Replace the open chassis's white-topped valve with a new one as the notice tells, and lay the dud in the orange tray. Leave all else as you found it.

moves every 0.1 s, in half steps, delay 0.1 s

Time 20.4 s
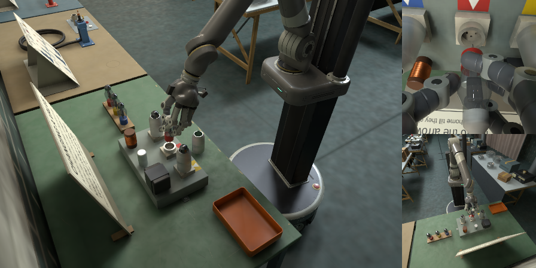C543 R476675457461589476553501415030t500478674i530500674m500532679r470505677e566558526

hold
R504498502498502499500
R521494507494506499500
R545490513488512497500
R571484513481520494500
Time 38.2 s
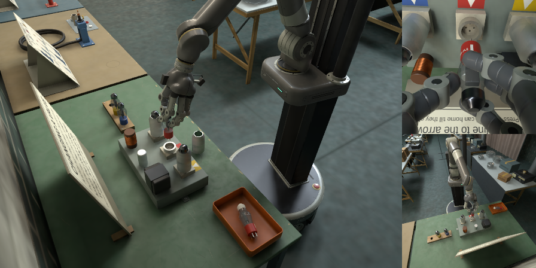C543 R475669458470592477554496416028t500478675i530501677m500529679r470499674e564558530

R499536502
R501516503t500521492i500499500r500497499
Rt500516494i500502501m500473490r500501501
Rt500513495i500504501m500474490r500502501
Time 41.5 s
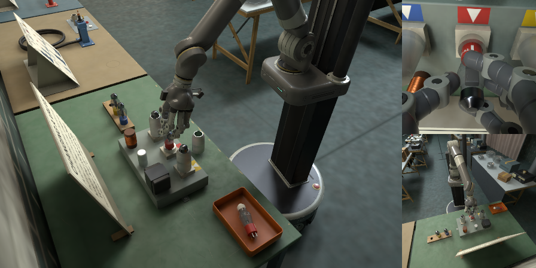C543 R475680458472594481553499415028t500477676i530503678m500529679r470498674e558562525

Rt500518493m500473490r500498499
Rt500521492i500499500m500471490r500497499
R500504500t500522491i500498499m500471489r500497498
R500510500m500470489r500497499
R500518500
R500522500
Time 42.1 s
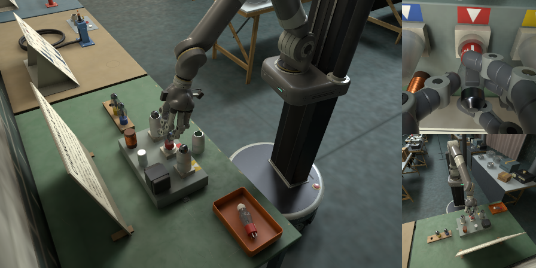C543 R475680458472594481553499415028t500478675i530501677m500529679r470495673e558562525

R500522500i500501501m500469488
R502526501
R502528501
R502530501t500523490i500491495m500477495
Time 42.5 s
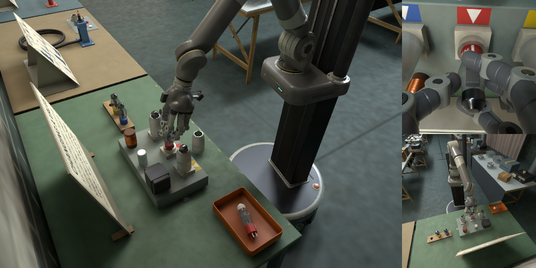C543 R475682458471594481553499415028t500479675i530500677m500530678r470495673e557562524

R502526501
hold
R501524498
R501514498
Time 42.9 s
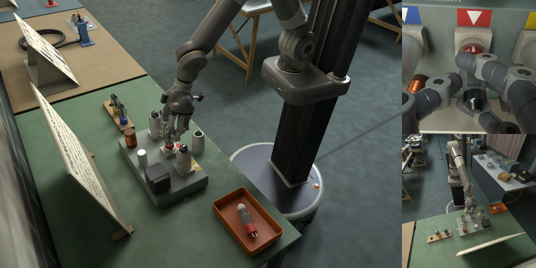C543 R475683458471594480553499415028t500480674i530493673m500531679r470495673e557563524

R501504498
R501498498
R500494500
R500494500m500474493
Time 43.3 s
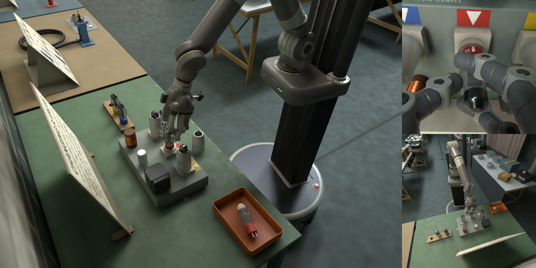C543 R475683458472594481553498415028t500481674i530492672m500532680r470495673e557563524

Rt500518492i500501501m500474493
Rt500520491i500500499m500472492r500497499
hold
Ri500499500
R499500502
R498502506t500515494m500479495r500498499
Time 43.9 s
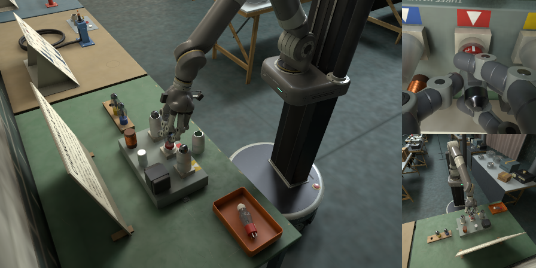C543 R475682458472594481553499415028t500482674i530492672m500532680r470495673e557562524

R498504506t500505498i500500499m500493499r500499500
Rt500499500i500501499m500501500r500502500
Rt500497500i500503499m500501500r500503500
Rt500496500i500504500m500502500r500504500
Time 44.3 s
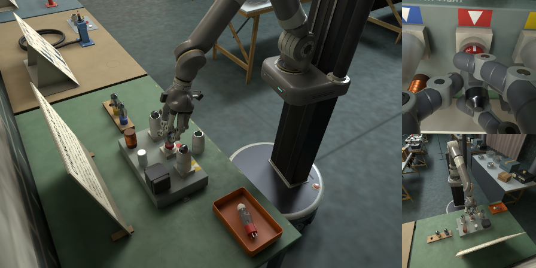C543 R475682458472594481553499415031t500481674i530491671m500535681r470495673e557562525

Rt500495500i500505500m500503499r500505500
Rt500485501i500519503m500508498r500519502
Rt500479501i500537506m500516497r500534504
Rt500483501i500534506m500511498r500529504
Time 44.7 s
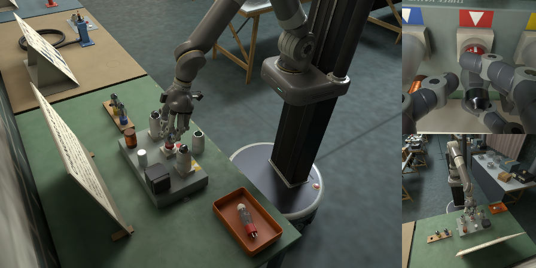C543 R475683459472594481553499415044t500473675i530502673m500540679r470506674e557563525

Rt500491501i500525504m500503499r500525503
Ri500515501m500495500
Rm500492500r500508501
Ri500505500m500492500
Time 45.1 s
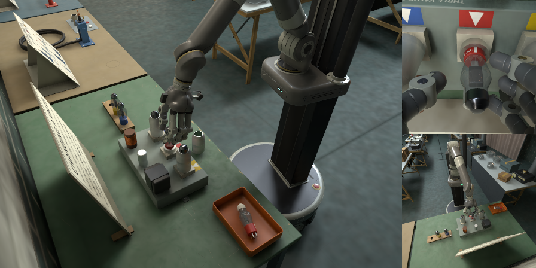C543 R475683459472594481553499415062t500460676i530534678m500545678r470535678e557563524

Rm500493500
hold
hold
R519498512t500494500i500507500m500505500r500507500
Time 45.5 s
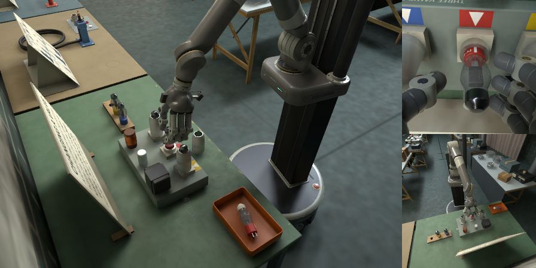C543 R475683459472594481553499415055t500460676i530537678m500538678r470537678e557563524

R539496526
R562492538
R579492545
R588498549498500504500
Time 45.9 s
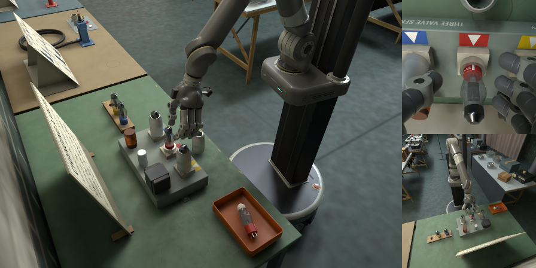C543 R485682465472594481553499415064t500455676i530543678m500543678r470543678e563558528

R590508550495500507500
R579516545493500510500
R564520539494500515500
R553518529494498513500
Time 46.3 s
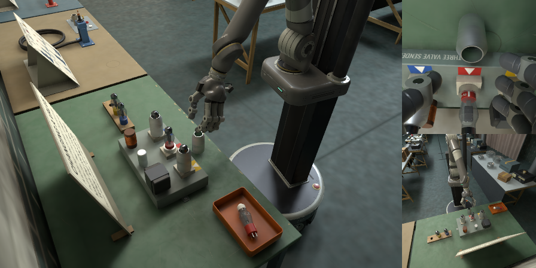C543 R503684475465591477553499415065t500455676i530543678m500543678r470543678e578551536

R536512518494498508500
R520508513496500505500
R515508511498500504500
R515506506498500504500
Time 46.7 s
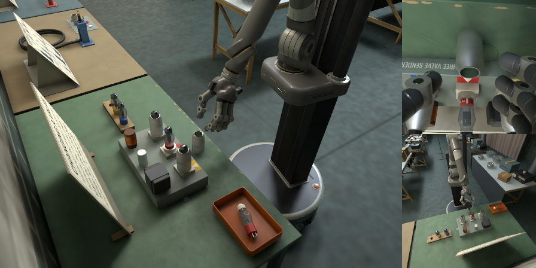C543 R510686479460587473554499416065t500454676i530543678m500543678r470543678e586549537

hold
hold
hold
hold
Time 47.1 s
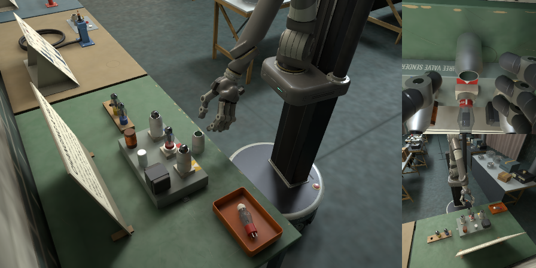C543 R512687480458587472554499416065t500454676i530543678m500543678r470543678e588549536

R492516494
R481534488
R474550480
R469556480e474534408
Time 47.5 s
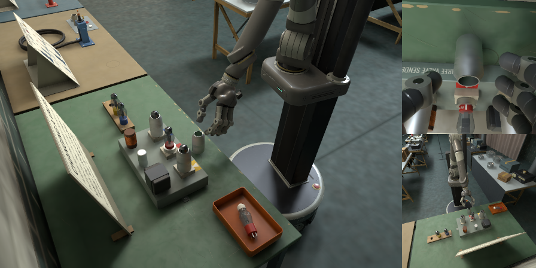C543 R509692478458587473554499416065t500454676i530543678m500543678r470543678e586551531

R472550484e480534415
R480540487e483528438
R484530491e486522457
R490522493e491518470
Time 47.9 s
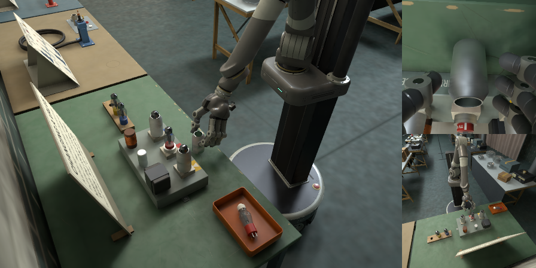C543 R504702474459587473554499416065t500454676i530544678m500543678r470543678e580557514

R495512496e496510483
Re501502494
hold
Rt500504500i500496500m500496500r500496500
Rt500505500i500495500m500495500r500495500
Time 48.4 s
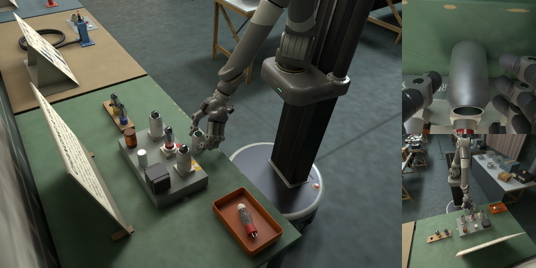C543 R503705473458587472554499416065t500454676i530544678m500543678r470543678e579560510

Rt500505500m500495500r500495500
Rt500505500i500495500m500495500r500495500
Rt500505500i500496500m500495500r500495500
Rt500506500i500495500m500495500r500495500
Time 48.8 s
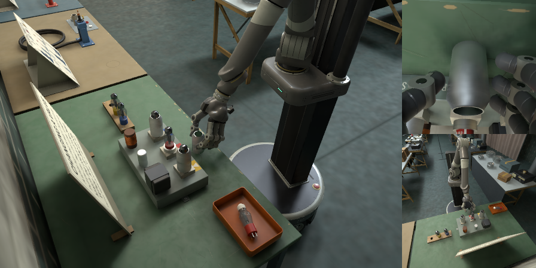C543 R503705474458587472554499416056t500459676i530539678m500538678r470539678e579560509

Rt500506500i500496500m500495500r500495500
Rt500506500i500495500m500495500r500495500
Rt500500499m500499500r500495500
Ri500496501r500495500
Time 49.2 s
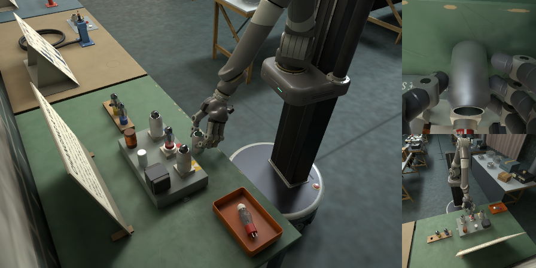C543 R503705474458587472554499416048t500464676i530534678m500535678r470533678e579560510

Ri500496500m500500499r500495500
Ri500495500r500495500
Ri500494500r500495500
Rr500495500
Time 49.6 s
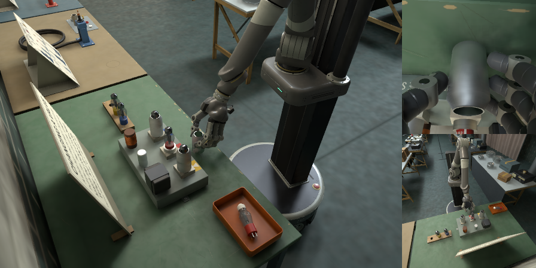C543 R503705474458587472554499416049t500462676i530529678m500535678r470527678e579560509

Ri500495500r500495500
Ri500495500r500495500
Ri500495500r500499500
Rt500500501i500495500r500501500
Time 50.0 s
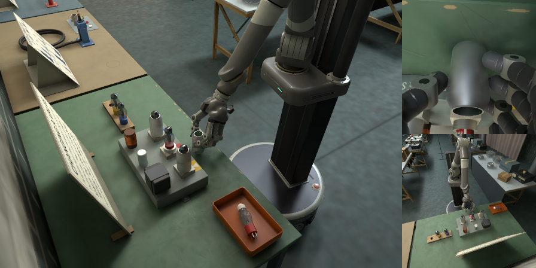C543 R503705474458587472554499416049t500462676i530523678m500535678r470523678e579560509

Ri500495500
Rt500504499i500498499m500498500r500496499
Rt500515496i500495497m500494499r500491497
Rt500519495i500494497m500492499r500489497
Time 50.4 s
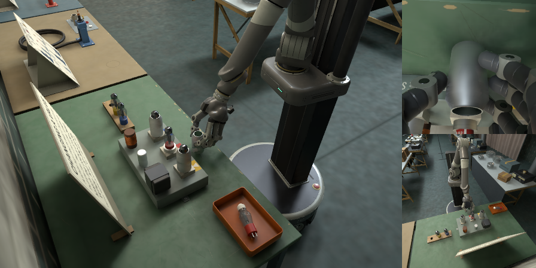C543 R503705473458587472554499416050t500461676i530520679m500535678r470523679e579560510

Rt500517495i500493497
Rt500516496i500491497m500491498r500490497
hold
hold
R500484500
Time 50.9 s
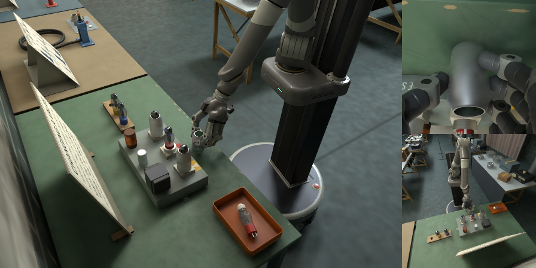C543 R503705474458587473554499416045t500465675i530520678m500534678r470521678e579560510

R500470500
R500464500
R500464500
R498464499
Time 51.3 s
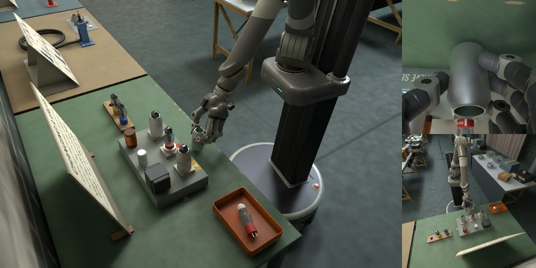C543 R503700474458587472554499416045t500465675i530519678m500534678r470520678e580557516

R498464499
R498464499
R495464496
R493464495
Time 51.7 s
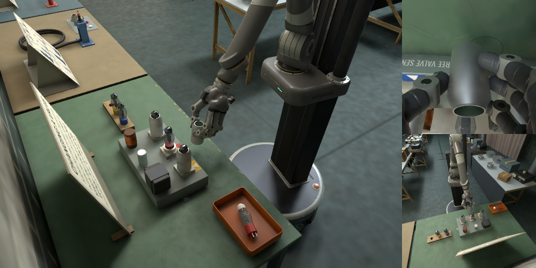C543 R502692473458587473554499416045t500465675i530519678m500534678r470520678e579553529

R493466495t500517495m500490498
R493466495e510494522
R493466495
R483450488
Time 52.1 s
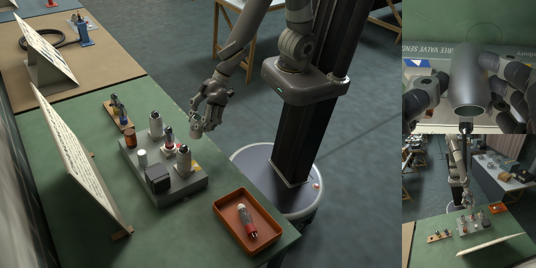C543 R501684473458587473554499416045t500465675i530519678m500534678r470520678e579551537

R469428482
R458416475
R455416472
R463432475t500519495i500490497m500488498r500489497
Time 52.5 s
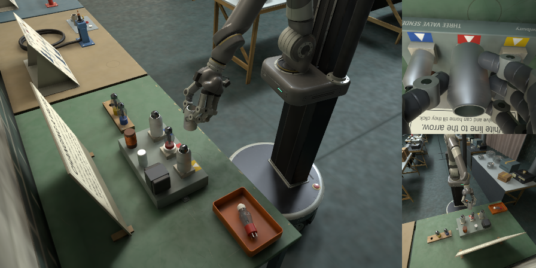C543 R495669469458587473554499416045t500465675i530519678m500534678r470520678e582550541

R475452483m500488497
R486472492
R494490498
hold
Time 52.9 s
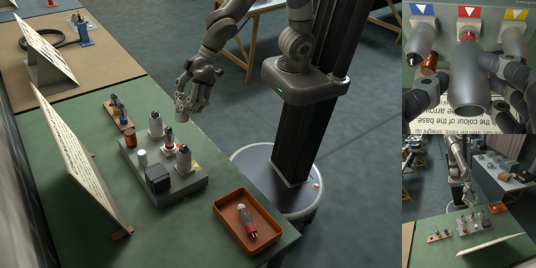C543 R489658465458587473554499416045t500465675i530519678m500533678r470520678e582550542

hold
R496500498
R481498489502500496500
R464496478501500492500
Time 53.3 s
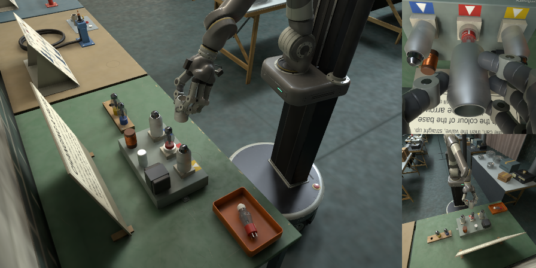C543 R488657465458587473554499416045t500465675i530519678m500533678r470520678e581550542

R448498469503500488500
R446506468503500488500
R462532477501500492500
R483558488
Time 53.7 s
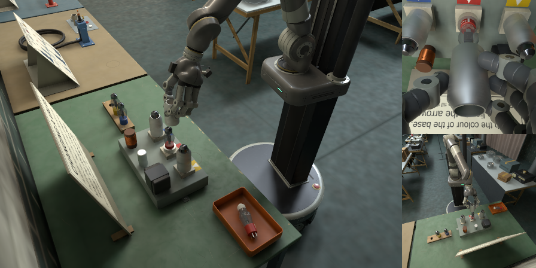C543 R478658459465590475553497416045t500465675i530519678m500533678r470520678e568554538

R495570496t500521493i500489496m500487496r500489496
R500570500t500523493
R501562503
R502552501m500487497
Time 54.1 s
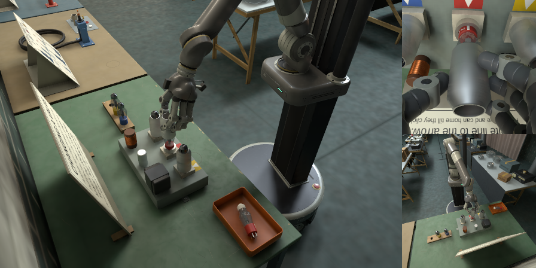C543 R476670457467591475553496416045t500465675i530519678m500533678r470520678e560559534

R502540501
R502532501
R500516500
hold
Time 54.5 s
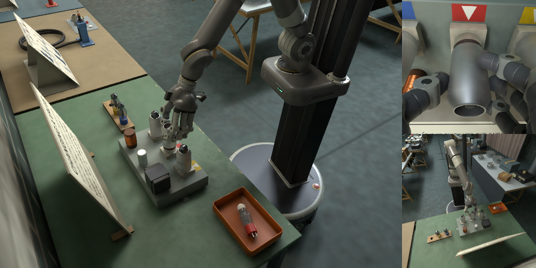C543 R476682457467591475554496416045t500465675i530519678m500533678r470520678e556561531

hold
R503504503499500502500
R505508504498500504500
R503508503498500504500
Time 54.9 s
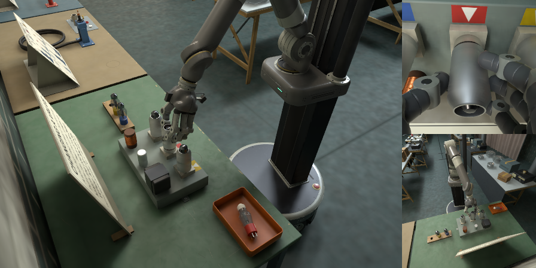C543 R476683457466590474554496416045t500465675i530519678m500533678r470520678e556561531

R499506502
R496506498
R494504498502500496500
R496506498502500494500
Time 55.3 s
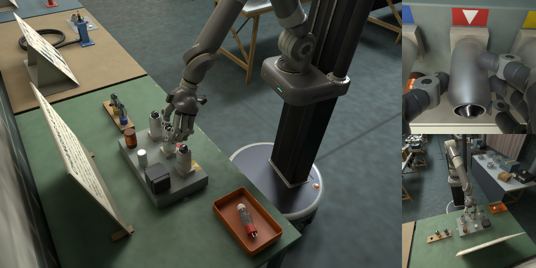C543 R476684458465590474554496416045t500466675i530519678m500533678r470519678e556561530

R498508499504500495500
hold
hold
R500500500
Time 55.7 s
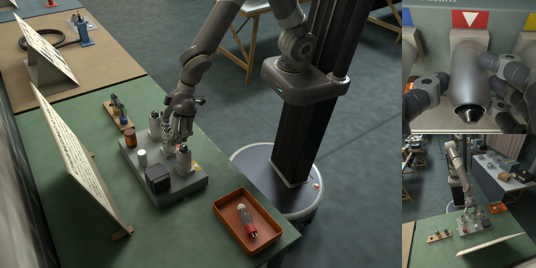C543 R476686457468591476553497416045t500466675i530519678m500534678r470520678e554563529

hold
hold
R500504500
R499510502
R500516500
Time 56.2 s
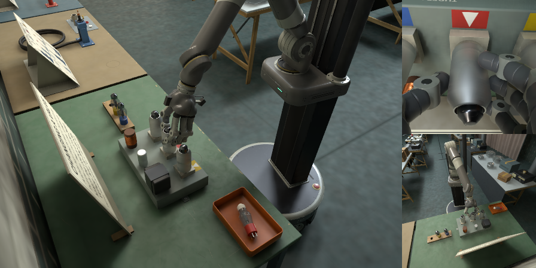C543 R476686457467591476553497416045t500466675i530519678m500534678r470520678e554563529

R500518500
R499518502
R499522502
R499524502i500488496m500488497r500488495
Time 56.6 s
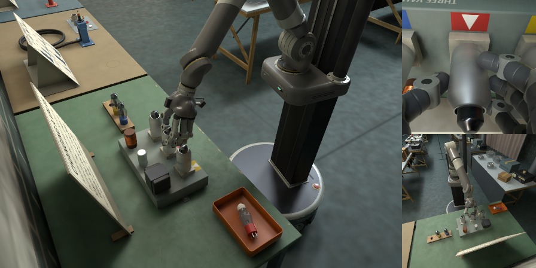C543 R476688457467591475554497416044t500466675i530519678m500534678r470520678e553563529

R498524499
hold
hold
R497514501
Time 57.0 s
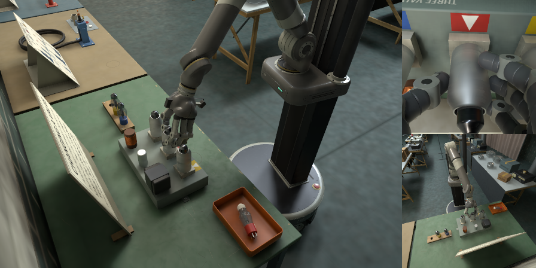C543 R476688457467591475554496416044t500466675i530519677m500533677r470519677e553564528

R499506502
R500498500
R500492500
Rt500520494i500489496m500489498r500489496
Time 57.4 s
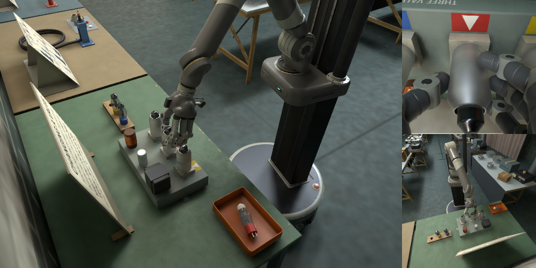C543 R476688457468592476553497416045t500466675i530519678m500534677r470520677e553564529

Rt500516496i500491497m500491499r500491498
Rt500518495i500490496m500489498r500489497
Rt500521494i500488496m500488498r500488496
Rt500522493i500488495m500487497r500487495
R498496499
R498500499t500517495i500491497m500490498r500490497
Rt500506499i500497499m500497500r500497499
Rt500499500i500501500m500501500r500501500
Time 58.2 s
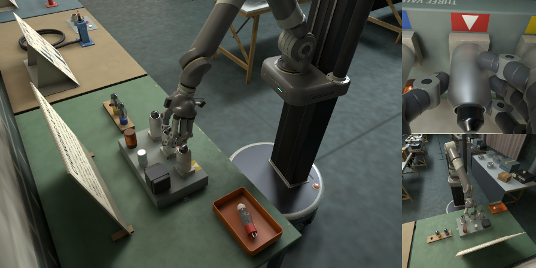C543 R476688457468592476554496416045t500466675i530519678m500534678r470520678e553564529

Rt500498500i500503500m500502500r500502500
Rt500497500i500504500m500503500r500503500
Rt500496500i500505500m500504500r500504500
Rt500487500i500522500m500512500r500521500
Rt500486500i500527499r500522500
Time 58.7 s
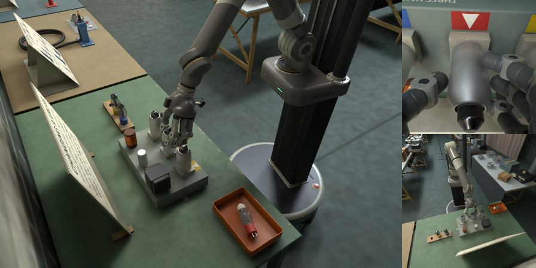C543 R476688457467591476554497416053t500462675i530524678m500538678r470524678e553563529

Rt500491501i500520500m500506500
Rt500498500i500508500m500500499
R503498503t500502500m500498500
R508480508
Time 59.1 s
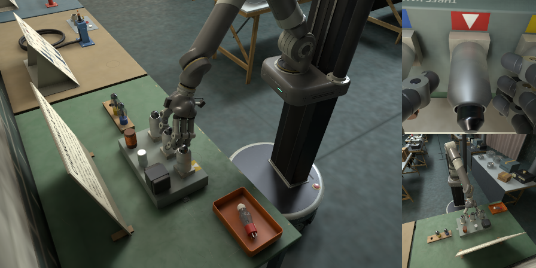C543 R476688457467591476554497416071t500451676i530546678m500545678r470544678e553563529

R515458511i500499500
R525436517
R533420525t500496500i500504500m500505500r500504500
R546416531499500502500t500487500i500512500m500513500r500513500
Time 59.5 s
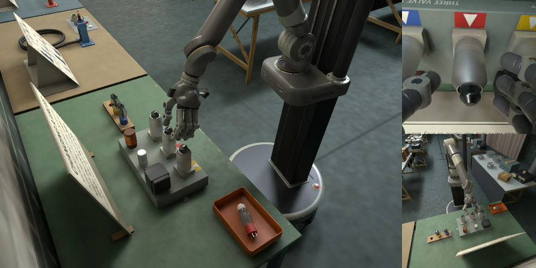C543 R480677460467591476553497416068t500453676i530545678m500544678r470545678e559559533

R557422535498500504500t500482500i500518500m500518500r500518500
R560426537500500504500
R558432536500500504500
R545450528501500503500
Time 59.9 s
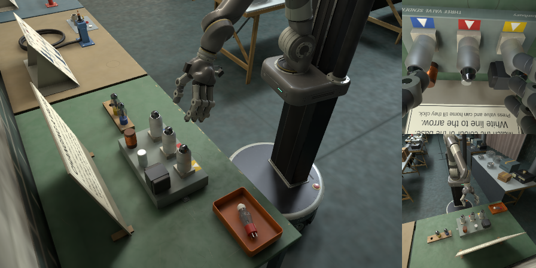C543 R490661467464590475554498416098t500439676i530560678m500560678r470560679e579550542

R530468517502500501500
R512486507
hold
hold
